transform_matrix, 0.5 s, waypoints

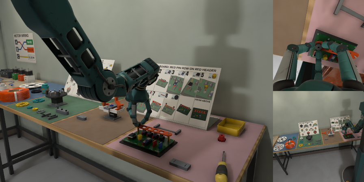R 539 114 65, 1 -1 -100, -9 -100 1, 23, tips 0 -21 151, 17 10 152, -16 10 152. Base. Camera -104 -471 414, 71 66 -24, 67 -74 -2
matrix: 0.996 -0.094 0.007 0.539 -0.094 -0.996 -0.012 0.114 0.008 0.011 -1.000 0.065; gripper: 0.023; thumb: 0.000 -0.021 0.151; index: 0.017 0.010 0.152; middle: -0.016 0.010 0.152
base: 0.000 0.000 0.000

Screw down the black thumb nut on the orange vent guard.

matrix: 0.660 0.751 0.006 0.541 0.751 -0.660 -0.006 0.114 -0.001 0.009 -1.000 0.064; gripper: 0.025; thumb: 0.000 -0.020 0.153; index: 0.018 0.010 0.152; middle: -0.017 0.010 0.152
